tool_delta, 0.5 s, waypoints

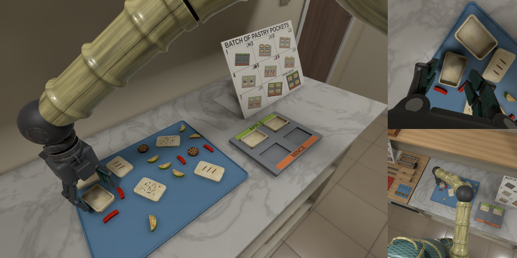R -290 449 295, -1 100 0, 56 1 83, 68. Base. Camera 499, -4 65 76, 100 6 0

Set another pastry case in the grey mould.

R501499522500500500492 B500500500
